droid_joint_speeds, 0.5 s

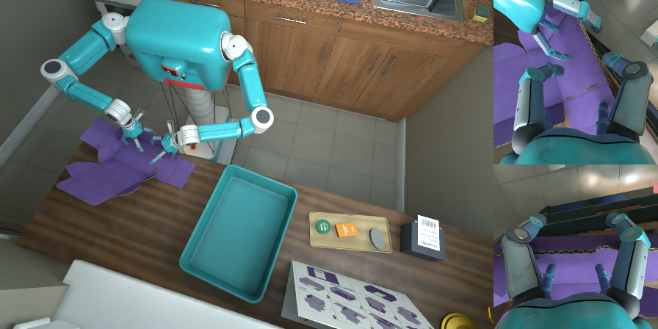R joints 87 42 -77 102 88 -83 46, 449 -100 27, 1 2 -100, 85 53 1, 106, tips 0 -60 123, 61 0 123, 0 60 123, -60 0 123. L joints 63 44 -53 101 92 -52 52, 487 22 70, 8 -77 -64, -99 2 -15, 125, tips 0 55 122, 32 0 123, 0 -83 119, -73 0 124. Torso joints 304. Base. Camera 889 499 991, -41 -9 -91, -23 97 1

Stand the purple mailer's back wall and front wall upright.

[-0.05, -0.01, -0.03, 0.02, -0.06, 0.04, 0.03, 0.16, 0.000, 0.000, 0.000, 0.000, 0.000, 0.000, 0.000, 0.000, 0.000, 0.000, 0.000, 0.000, 0.00, 0.00, 0.00, 0.00, 0.00, 0.00, 0.00, 0.01, 0.000, 0.000, 0.000, 0.000, 0.000, 0.000, 0.000, 0.000, 0.000, -0.001, 0.000, -0.002, 0.000, 0.000, 0.000, 0.000]
